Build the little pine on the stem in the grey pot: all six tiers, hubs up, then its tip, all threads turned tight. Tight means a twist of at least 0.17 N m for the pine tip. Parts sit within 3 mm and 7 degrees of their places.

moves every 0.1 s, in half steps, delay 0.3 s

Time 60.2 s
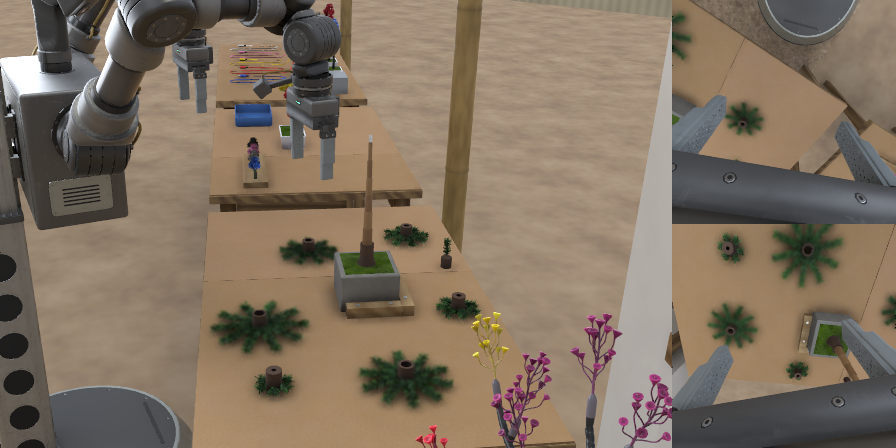C523 R490616580500600500456500590110e434544551 L425614671500600500456500590110e387535725

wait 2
R499500496
R497502489502498499500
R495506480504496499500
R493510473506496500500
R490514466508496500500
R487518463511494499500
R486524461511490499500e474530452
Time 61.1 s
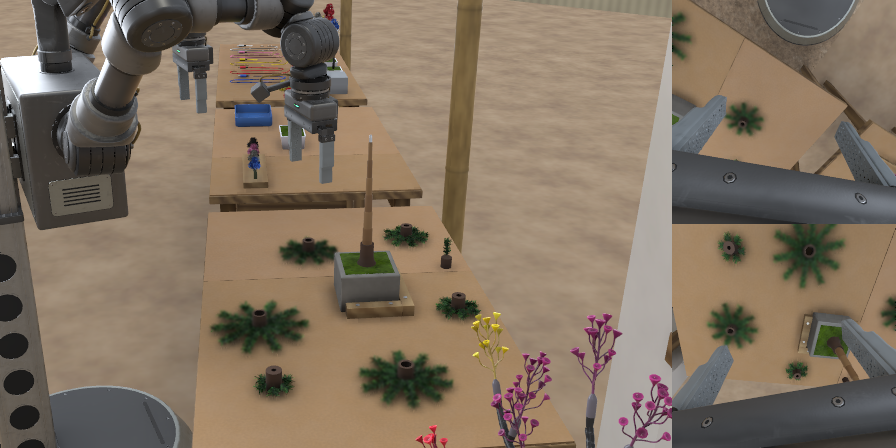C523 R490617578500600502454498589110e433545549 L425614671500600500456500590110e387535725

R484532459513488497500e474534450
R481538462515486498500
R480546466517482498500
R481556472518478496500
R482564483519476497500
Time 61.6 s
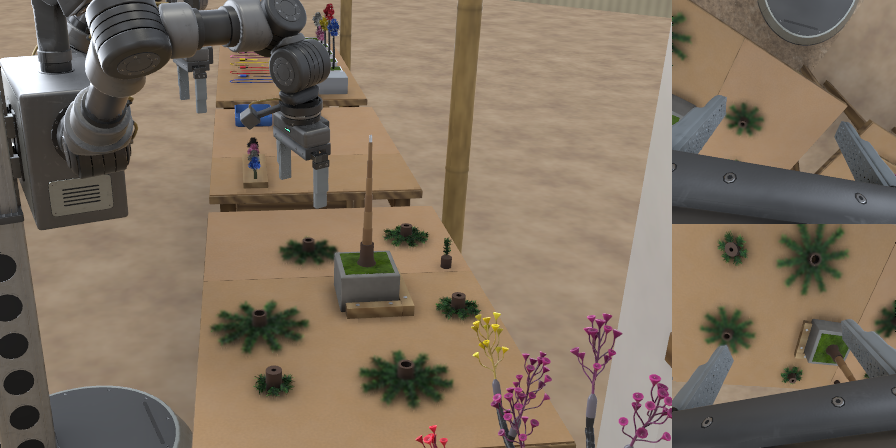C523 R486624567501599513447489584110e427552537 L425614671500600500456500590110e387535725

R480568497521472497500
R483572510524466496500e498588452
R485578527525462492500e507598458
R487578542523458490500e515602467
R488576559523452490500e528600479
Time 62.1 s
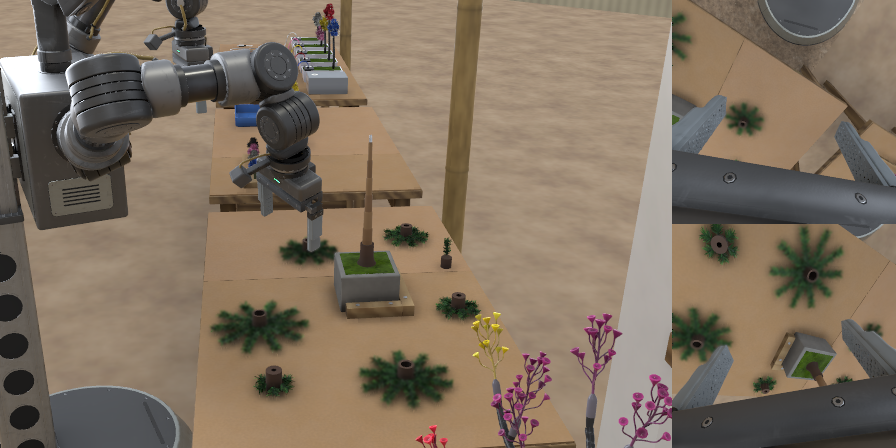C523 R481640563499595532429477567110e423570521 L425614671500600500456500590110e387535725

R490570576524448488500e539600488
R491562589525446484500e547596502
R492554601524440481500e560586514
R490544609522436479500e571574529
R488536615521434475500e573568538
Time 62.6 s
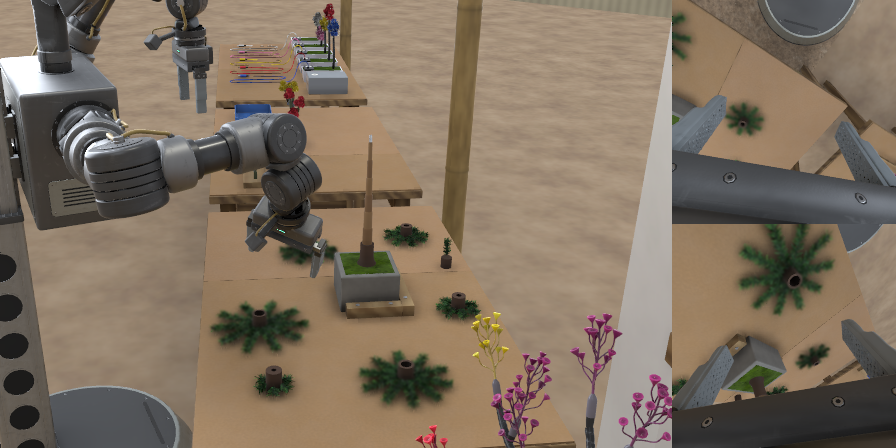C523 R478660578489586550407474525110e428597514 L425614671500600500456500590110e387535725

R486524614520432472500e576556547 L499500502
R483514611518430470500e580532557
R482504607515430469500e582512565 Le498502499
R479500600511430468500e580498573
R480496590509430465500e575486576
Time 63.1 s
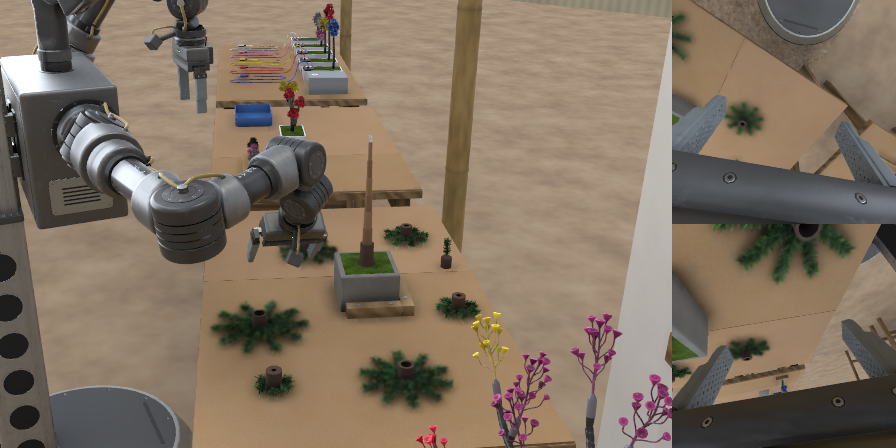C523 R474670607474579555408497462110e447617522 L425614671500600500456500590110e387535725

R479492577507432465500e567470574
R481490565503432466500e564460579
R484490554501436465500e552448576
R487488542499438467500e542438573 Le502498501
R492488531494442467500e533430571
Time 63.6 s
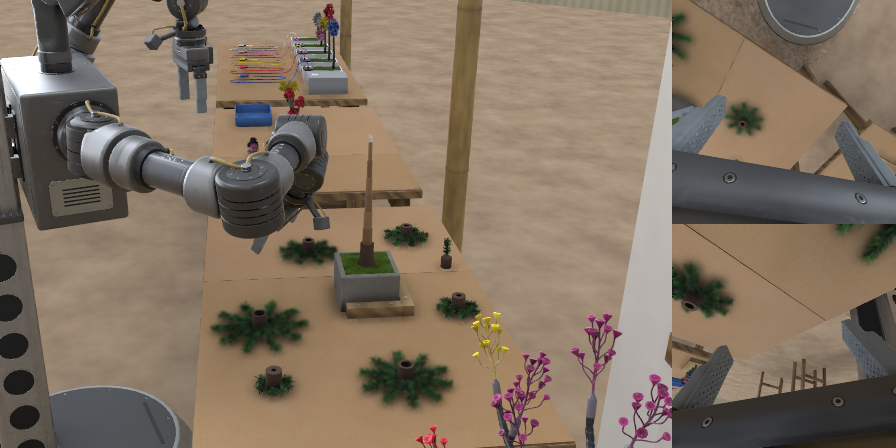C523 R469670631467584543453525415110e468615542 L425614671500600500456500590110e387535725

R496488522492446469500e525432571
R502486515491450471500e516430564
R504486507491454473500e507432558
R508486502490458475500e501434550
R509484496490464477500e494436544
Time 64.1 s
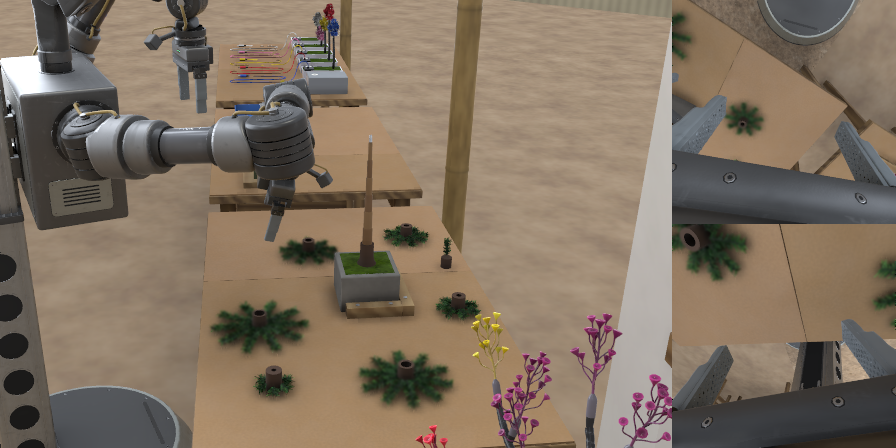C523 R467667640476594523513526404110e478599561 L425614671500600500456500590110e387535725

R510484494489468480500e492440537
R510486494488472482500e493450535
R512488495490478485500e492456531
R510488492491482487500e489462524
R508490494494486492500e491472516
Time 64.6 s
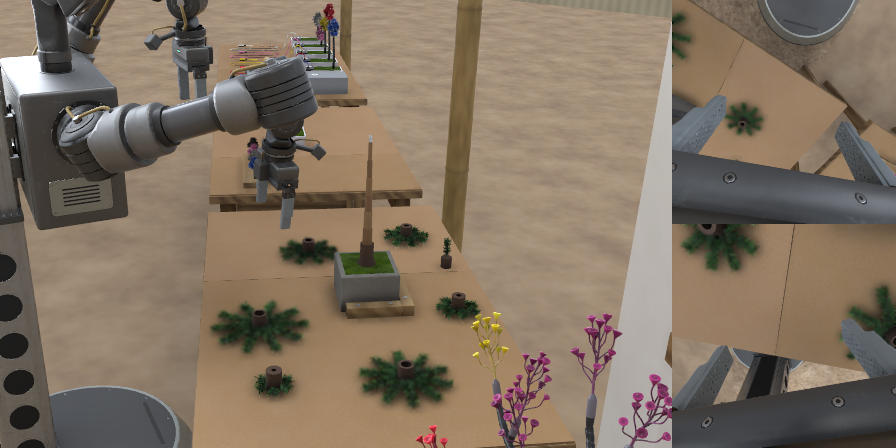C523 R469663640491599507549511414110e478582574 L425614671500600500456500590110e387535725

R505494495495492495500e495482511
R503496497497496497500
hold
hold
B500500499
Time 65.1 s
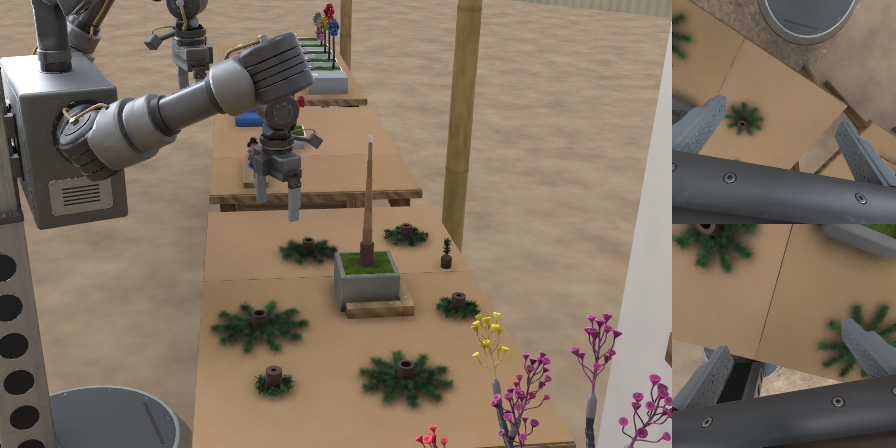C523 R471660638500600500561500420110e476573580 L425614671500600500456500590110e387535725

B500500493
B500500481
B500500468
B500500456
R501500496 B500500447
L499500498 B500500439
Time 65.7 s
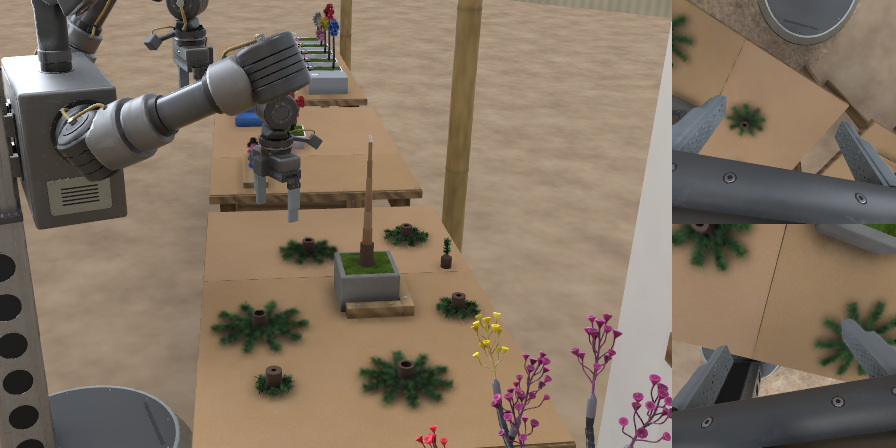C523 R471660636500600500559500419110e474573577 L425614669500600500458500591110e389535724

B500500431
R498500499 B500500426
L501500498 B500500424
B500500424
B500500426
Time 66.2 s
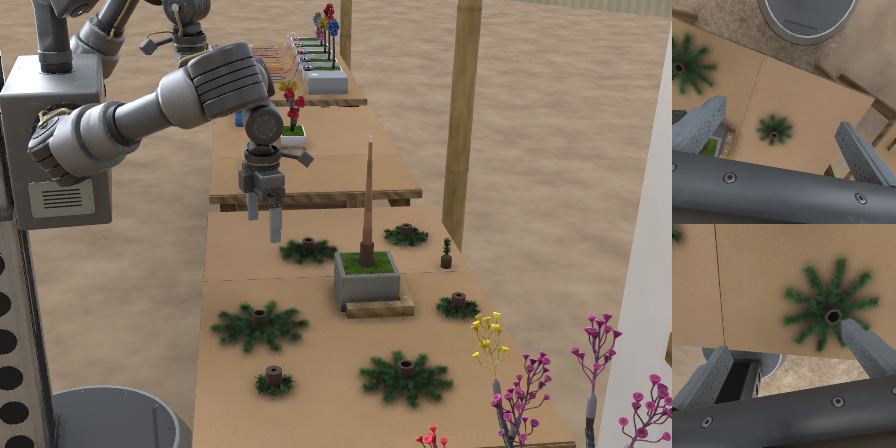C523 R465660610499600500541500409110e456573552 L427614652500600500478500598110e404535714

B500500429
B500500436
B500500444
B500500453
B500500463
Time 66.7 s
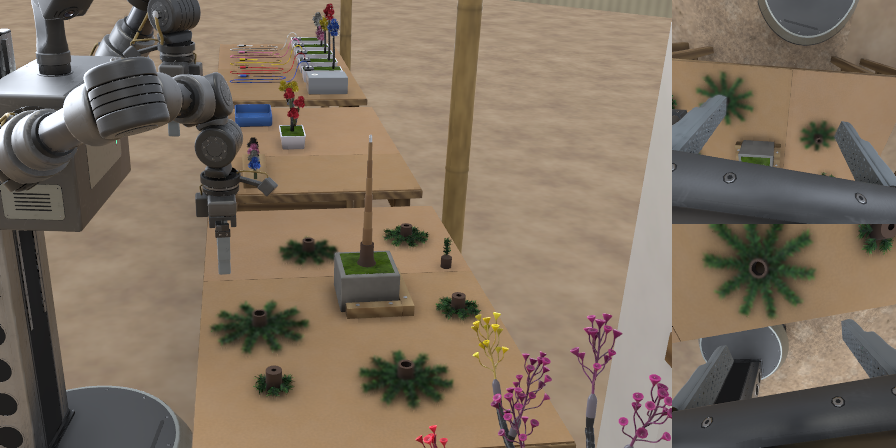C523 R449660578500600500513500401110e424573526 L425614630500600500507500600110e419535696

B500500474
R501498502 B500500487
R503500503 L501498504 B505500494
B516500491
R504502501500500500500 B531499481
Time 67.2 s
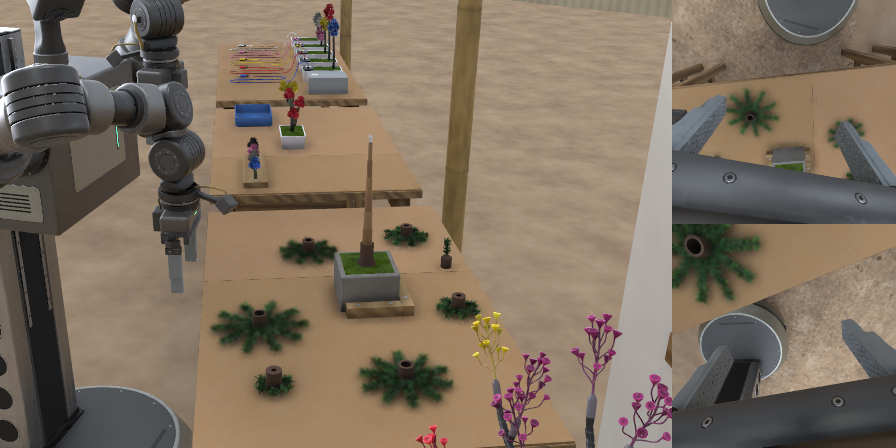C523 R435660563500600500497500400110e402573515 L420614617500600500523500597110e426535683

R505504497 L507504496 B545499471
B553498466
B555498465
R498498499 B553498467
B546499472
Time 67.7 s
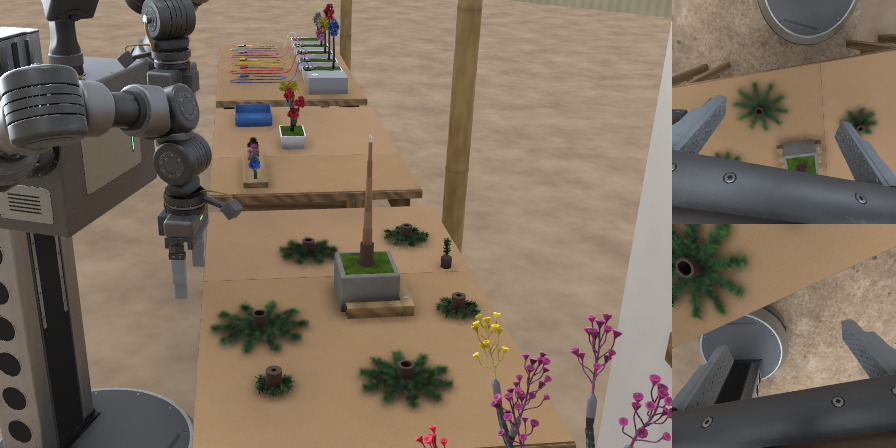C523 R441660555500600500491500400110e406573509 L429613611500600500529500596110e440535676

L498498501 B533499479
B518500488
R495496505
hold
hold
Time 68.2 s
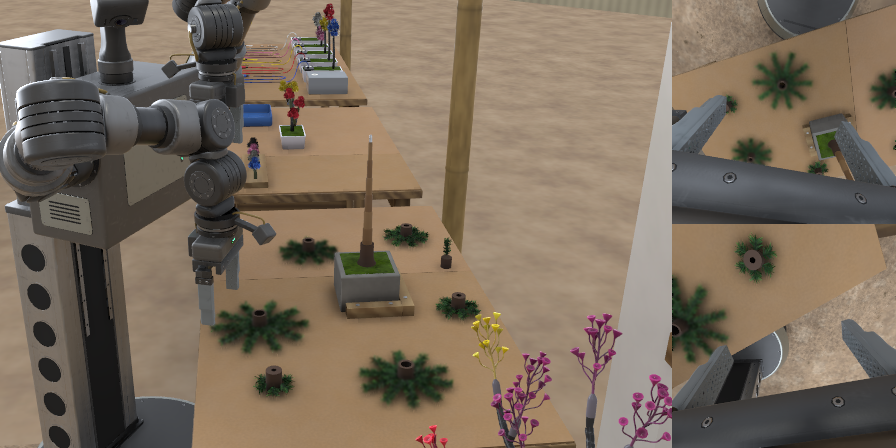C523 R456661536499600500479500402110e413573495 L450614593499600500540500592110e467535657

hold
hold
hold
hold
hold
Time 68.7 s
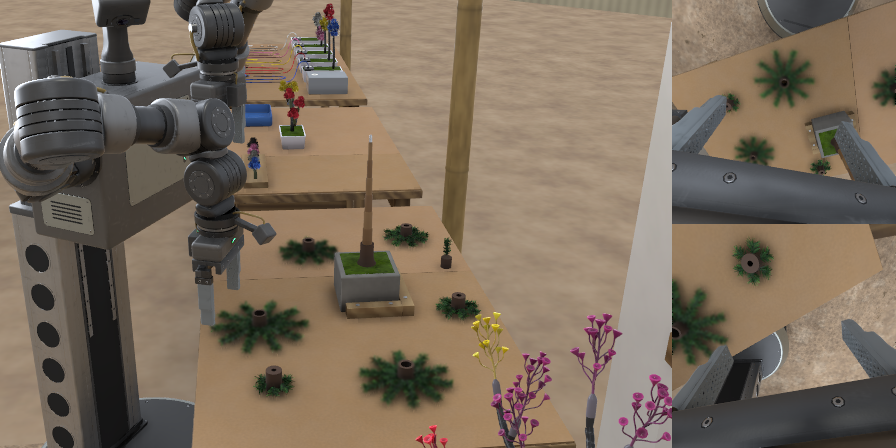C523 R455660536500600500479500402110e414573495 L450614593500600500540500592110e468535656

hold
hold
hold
R500494500e500494500 L499494502e500494500
R499482502e500484500 L499482502e500484500
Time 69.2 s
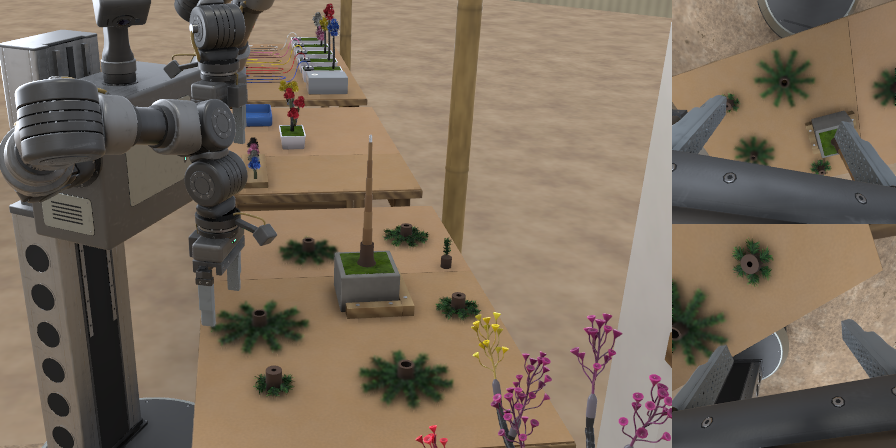C523 R456660536500600500479500402110e414573495 L450614592500600500540500591110e468535656

R499470502e500470500 L500470500e500470500
R500460500e500460500 L500462500e500460500
R500452500e498454499 L500452500e498454501
R500446500e496452501 L500446500e495452503
R500448500e498452501 L500448500e495454503
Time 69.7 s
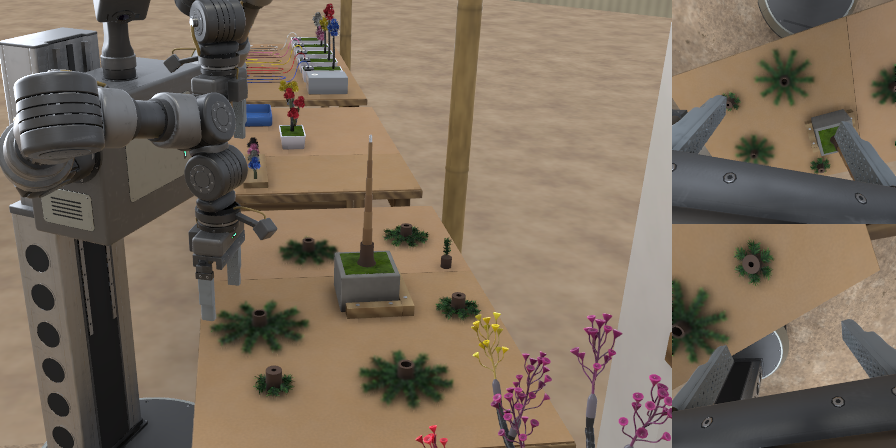C523 R456657536500600500479500402110e414569495 L451610592500600500540500591110e468531656

R500454500e500456500 L500454500e498456501
R500458500e500458500 L500456500e500458500
R500462500e500460500 L500460500e502460499
R500460500e500458500 L500460500e500460500
R500460500e500460500 L499460502e500460500
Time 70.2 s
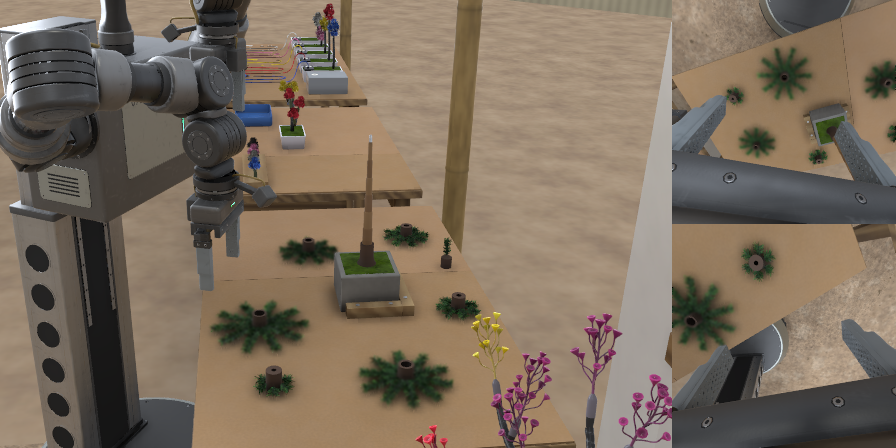C523 R456643536500600500479500402110e413557495 L451597592500600500540500591110e467519657

R500458500e500460500 L499460502e500460500
R500460500e500460500 L500462500e502460499
R500458500e500458500 L500458500e500458500
R499460502e500460500 L500458500e500458500
R499458502e500458500 L500458500e500458500
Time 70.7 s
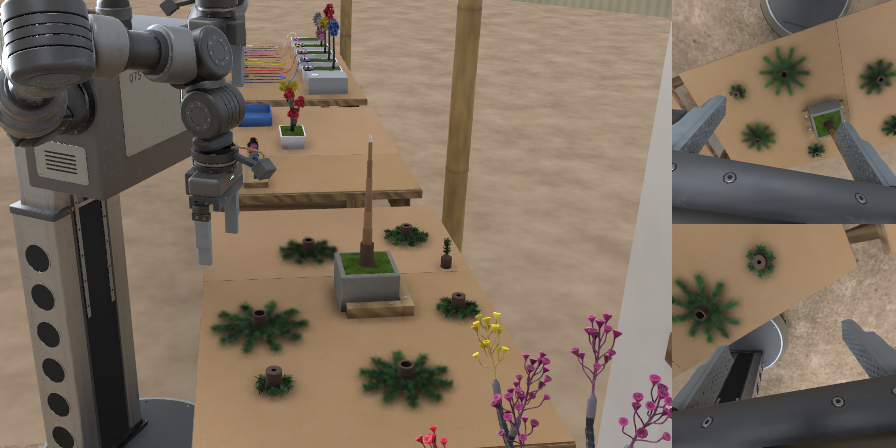C523 R456633536500600500479500402110e413546495 L451586592500600500540500591110e467508657

R500460500e502460501 L500460500e501458498
R500458500e500458500 L499460502e501458498
R500460500e500460500 L500462500e502460499
R500468500e502464499 L500466500e505462497
R500478500e504472499 L500476500e505470495
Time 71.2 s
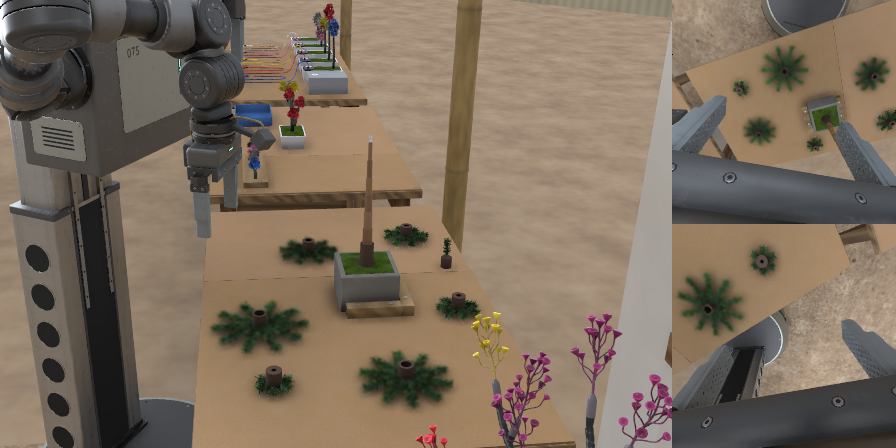C523 R456622536500600500479500402110e413535495 L451575592500600500540500591110e467497657

hold
hold
hold
hold
hold
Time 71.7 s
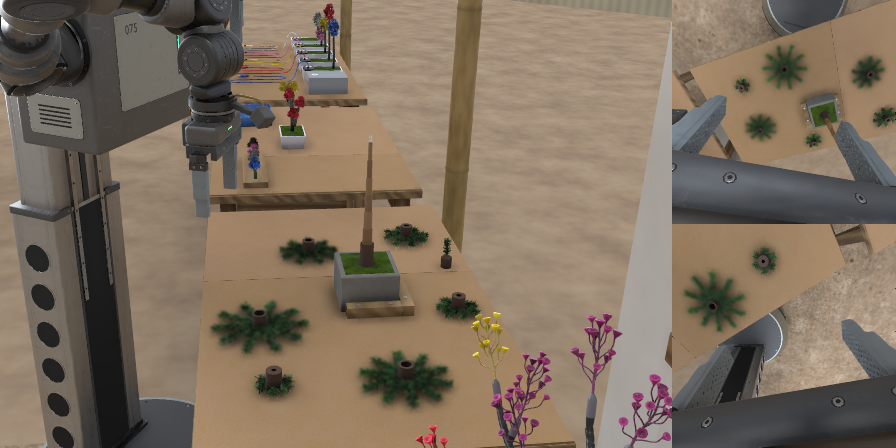C523 R456615536500600500479500402110e414527495 L451568592500600500540500592110e468489656

R517514505503496495460 L502524501496488501460
R538534506505490489460 L507554498489476503460
R561556506509484484460 L516582496484464506460
R577568508510478480460 L520600495480456507500
R582576510511478476469 L518610496479452509500
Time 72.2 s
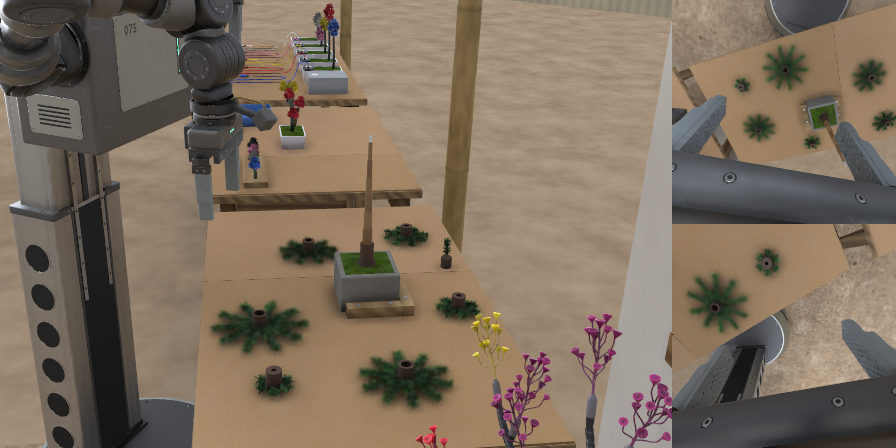C523 R458617537503600502481502402103e414528495 L450572592500600498535502594110e470490656

R582576511509478475500 L515612498478450511500
R578574510509478473500e522568494 L513610497478450513460e568574487
R580574511507476473500 L513610497479452515467e562580485
R582574511508478471500 L515608498479452517500e561590487
R582576511508478471500 L517610498480452520500e561604489
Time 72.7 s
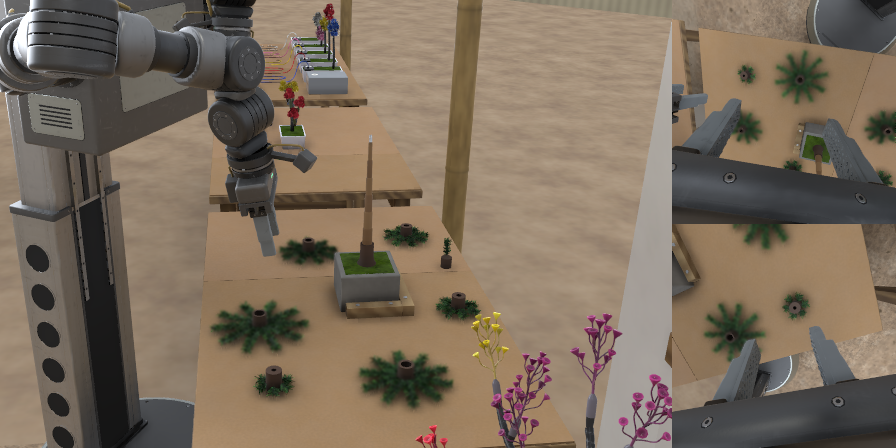C523 R478636539519597512501512401050e422545492 L455599591497598479493521598076e490507653

R582574510505480472500 L516608500480454522500e561614498
R582574510504480470500 L515610500479454523500e559628505
R580572511504480470500 L516608502481456526500
R580574511502480469500 L516610502481456526500
R582572511502480469500 L516608502480458528500
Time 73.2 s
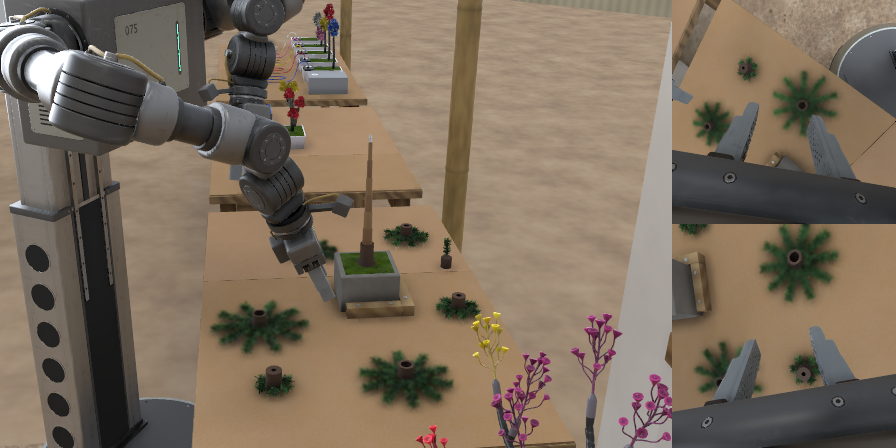C523 R499656542538589524524515404050e427564492 L459629591493591459449532580050e507533650

R580572511500482469500 L514608502482460530500e532676589
R578570510501484467500 L514610504481460532500
R574564511500484469500 L513608506481460532500
R558550507500488475500 L515606506482462535500
R540532506500492484500 L515600506483466533500
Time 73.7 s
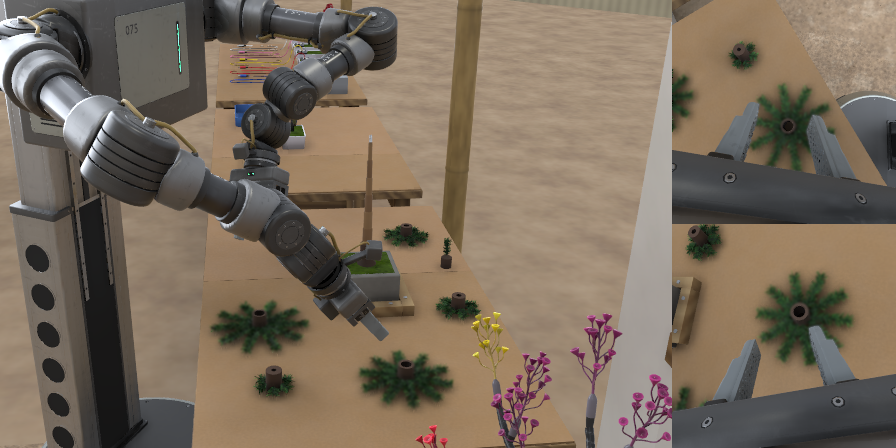C523 R520675545555576534544508411050e434585498 L462658591490580442415524548050e519575664

R520516503501496490500 L514580504485474527500e458594578
L510552503489482518500
L506526500494490509500
hold
hold
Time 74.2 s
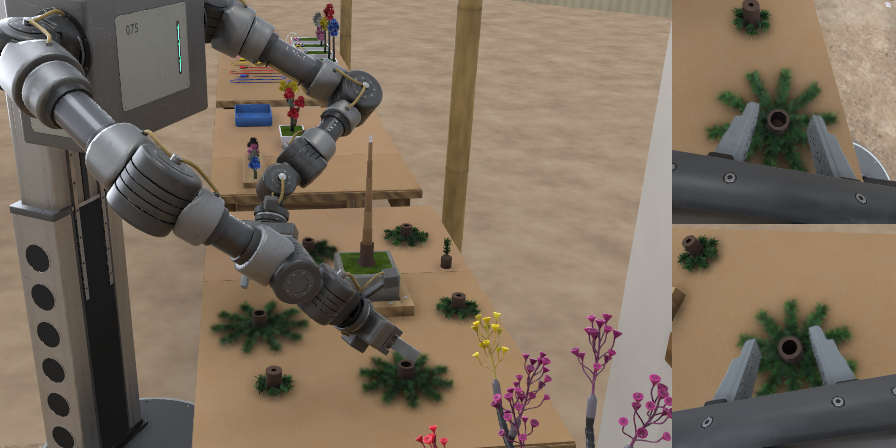C523 R531685547563567539552501415050e438600507 L465683593489569428402502518050e511614691

hold
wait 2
L501498498
L499498498
L499498498
hold
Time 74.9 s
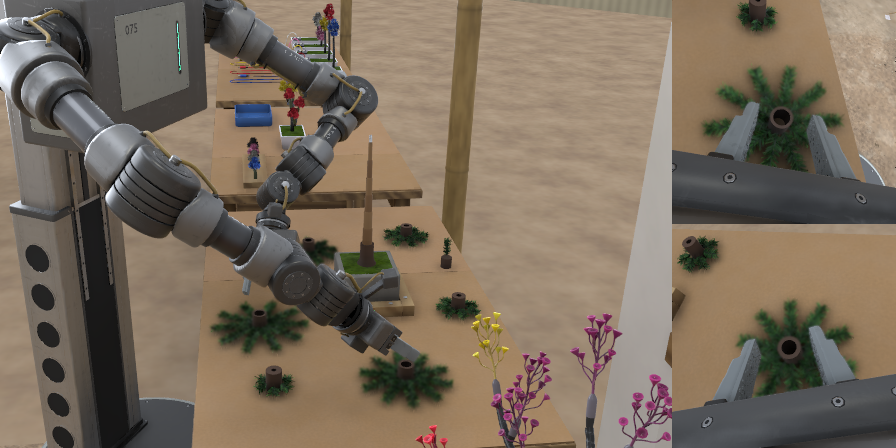C523 R531685547564567539552500414050e438600507 L466685593489567427401500515050e509618694

hold
L498512491
L498524483
L497536481
L496540482
L496534491
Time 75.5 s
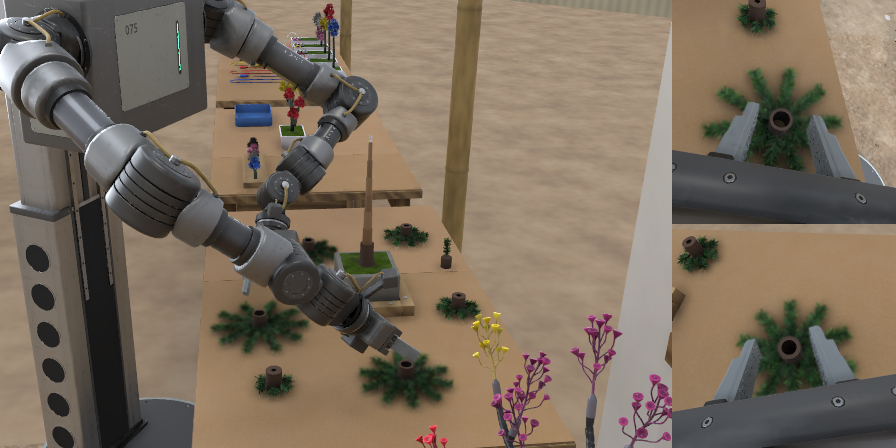C523 R531685547564567539552500414050e438600507 L466686592489567427401500515050e509618693

L499524496
hold
L500504500
hold
L500500500500500500460
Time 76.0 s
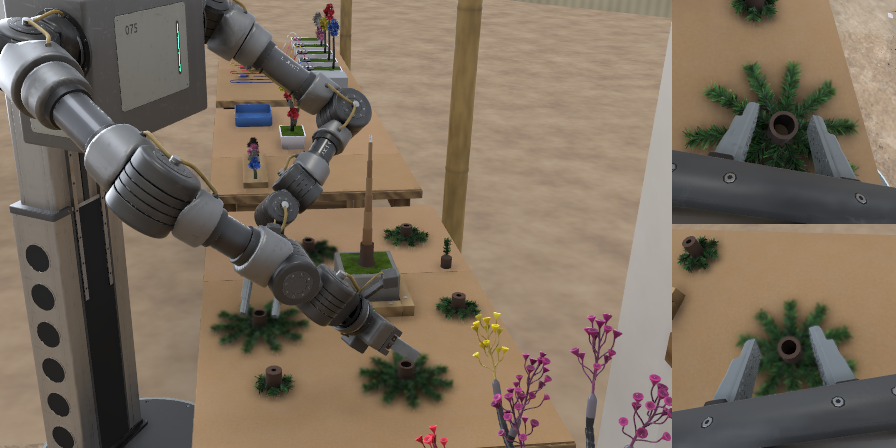C523 R531685547564567539552500414050e438600507 L465695588489567427401500515050e505624690

L500500500500500500460
L500500500500500500460
L500500500500500500463
hold
hold
hold
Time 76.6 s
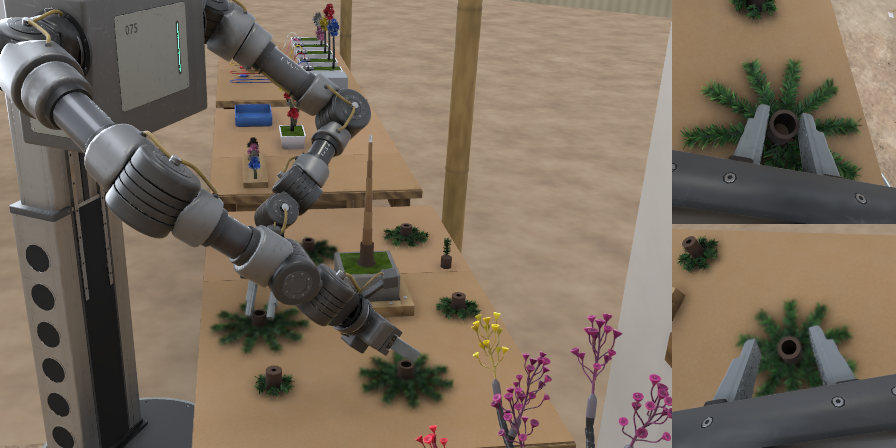C523 R531685547564567539552500414050e438600507 L465695588489567427401500515027e505624689

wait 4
L499500502
L499502502
hold
hold
L499478502
L502452501
L508428492
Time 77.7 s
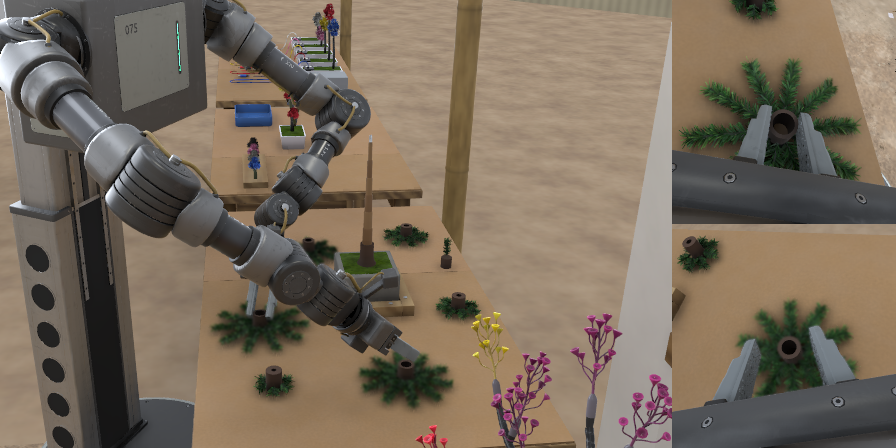C523 R531685547564567539552500414050e438600507 L465695588489567426401500515026e505624690

L514414485e536440483
L519400482e541424478
L523394483e541416478
L526394486e538410481
L528394489e535404485
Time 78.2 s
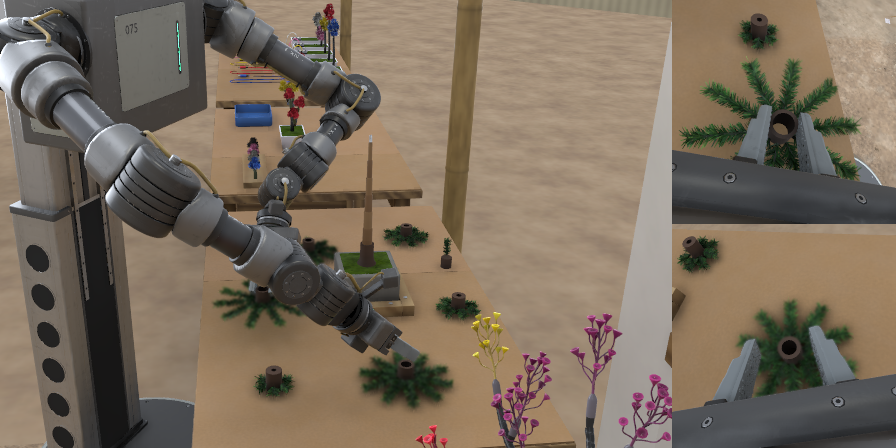C523 R531685547564567539552500414050e438600507 L467679587489567426401500515026e510616689

L531392492e530400489
L532396496e524396494
L535396499
L538396504
L539398508
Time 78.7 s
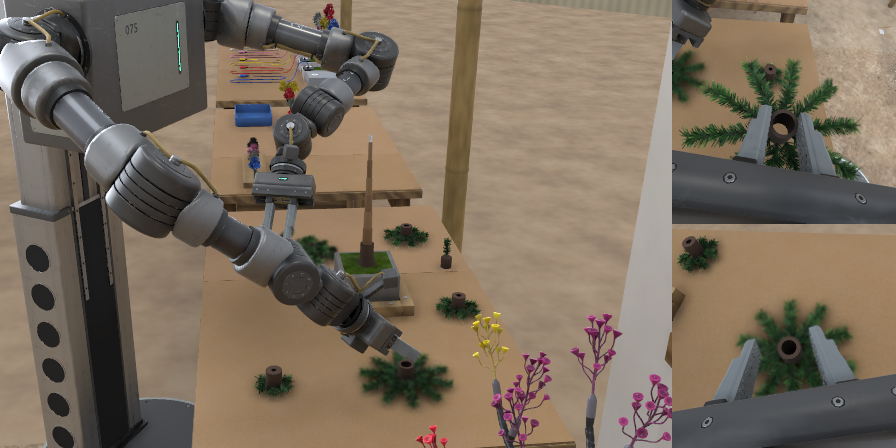C523 R531685547564567539552500414050e438600508 L475651584489567427401500515026e520591685

L544400514
L548404521
L550406528e493420558
L554414537
L558418547
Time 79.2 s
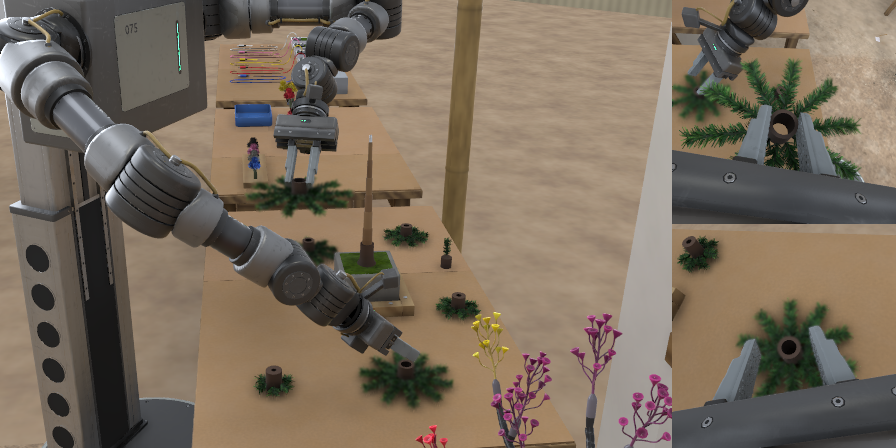C523 R531685547564567539552501414050e438600508 L486624586489567427401500515026e523566690

L561432558
L565444567
L567464576
L565482583e471500592
L560502584e471510585
